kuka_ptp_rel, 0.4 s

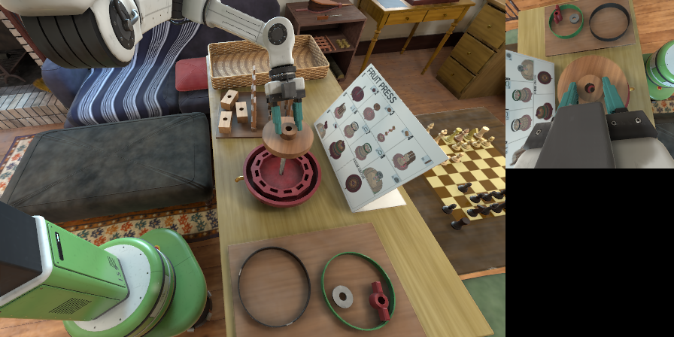R joints -57 80 108 112 -111 -58 69, 660 -133 257, -24 -59 -77, -93 38 0, 47. Torso joints 551. Base. Camera 330 -452 705, 32 48 -82, 82 -57 -1

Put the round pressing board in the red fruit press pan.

PTP_REL {A1 0.23, A2 -2.17, A3 2.89, A4 -2.04, A5 1.77, A6 1.55, A7 2.05}
GRIP(37.0)
